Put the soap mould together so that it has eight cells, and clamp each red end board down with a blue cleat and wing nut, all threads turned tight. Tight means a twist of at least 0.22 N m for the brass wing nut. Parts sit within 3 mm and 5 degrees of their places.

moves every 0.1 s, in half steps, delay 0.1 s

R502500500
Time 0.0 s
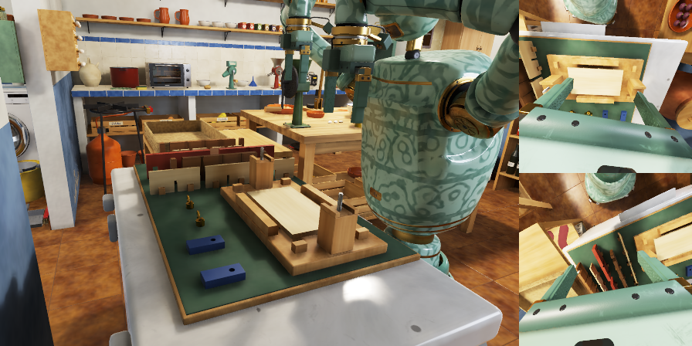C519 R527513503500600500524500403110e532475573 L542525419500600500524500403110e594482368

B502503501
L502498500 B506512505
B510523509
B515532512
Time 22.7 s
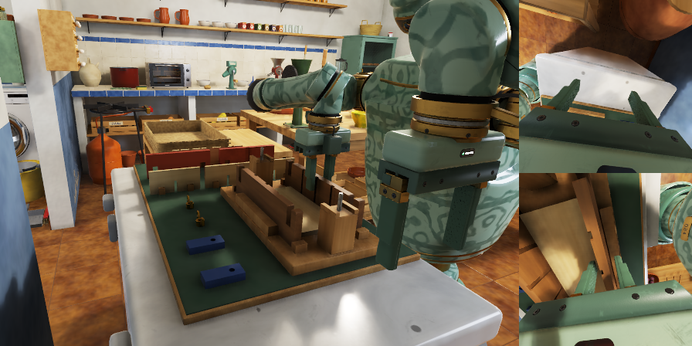C519 R535565427500600501591500540032e505522490 L545547330500600500409500459088e614512317

R494426507500496500500
R485408517500492500500
R469418537500480500500
R450442559500468500500
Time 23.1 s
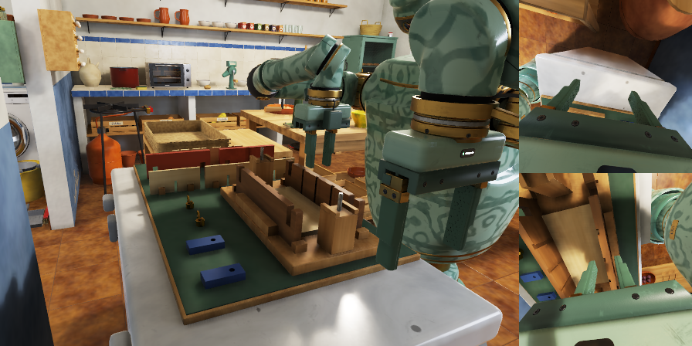C519 R533548429500600500589500545032e505509495 L545547329500600500409500459088e614512317

R434470579500458500500
R422490590502452501500
R419498595502448501500
R418500597500448500500
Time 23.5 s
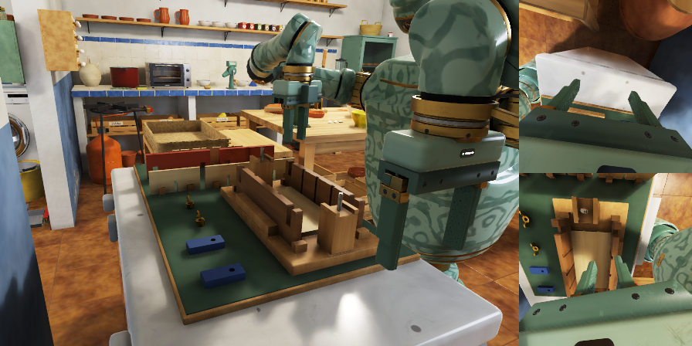C519 R518542447500600500570500572032e505504519 L545547330500600500409500459088e614512317

R416500597500448500500
R417500595501448502500
R417500595501448502500
R417502595501448502500
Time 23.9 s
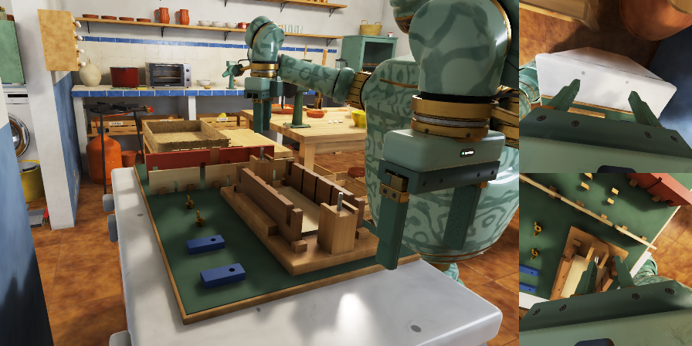C519 R500542468500600500536500593032e511502540 L545547330500600500409500459088e614512317

R416506597501448502500
R416508597502448501500
R416514597502448501500
R417524595501448502500
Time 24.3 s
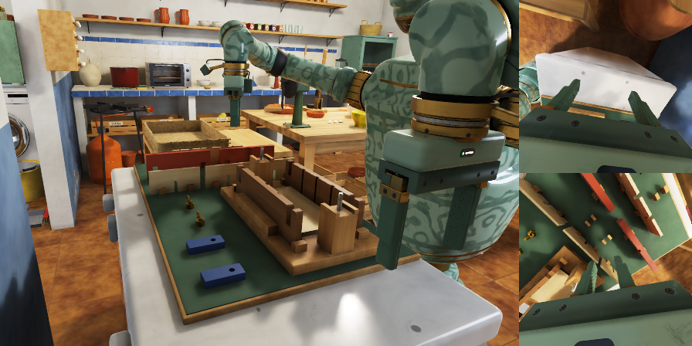C519 R482543489501600500497500600032e518502551 L545546330500600500409500459088e614512317

R423538588501452502500
R433550576501458502500
R454558553502472501500
R475558528502486501500
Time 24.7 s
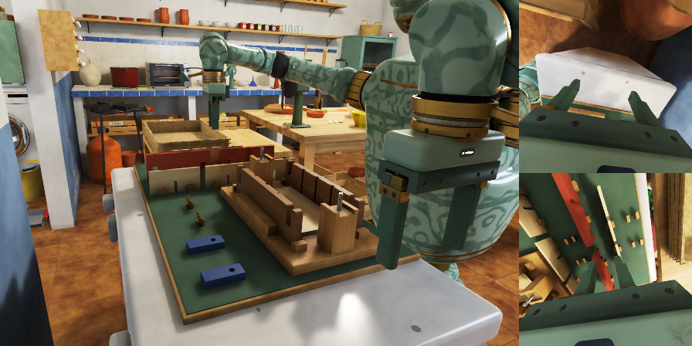C519 R466552507500600499464501593032e519506555 L545546330500600500409500459088e614512317

R490548512501494502500
R499532504
R500516500
hold
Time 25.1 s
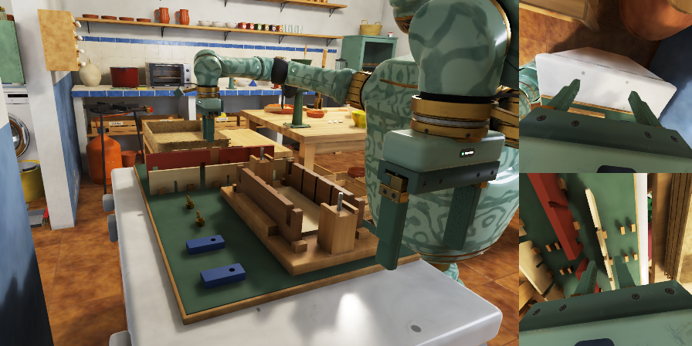C519 R464561510500600500459500591032e519509556 L545547330500600500409500459088e614512317

hold
R502498501
hold
hold
